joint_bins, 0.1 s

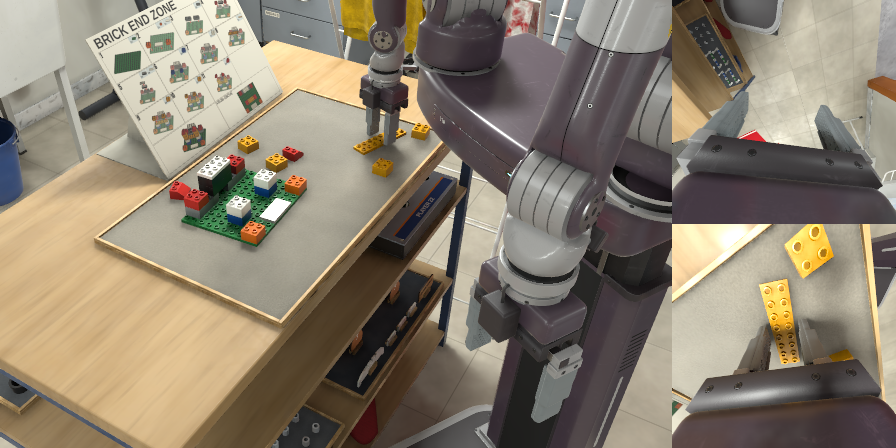R joints 105 57 29 95 -57 0 -60, -23 -501 29, 1 1 -100, -21 98 1, 41. L joints 17 6 31 122 0 20 -17, 316 265 259, 0 0 -100, 0 100 0, 94. Torso joints 897. Base. Camera 713 592 832, -39 -68 -62, -87 49 1

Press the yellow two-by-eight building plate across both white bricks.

128 125 135 123 128 128 128 107 128 128 128 128 128 128 128 255 128 128 128 128
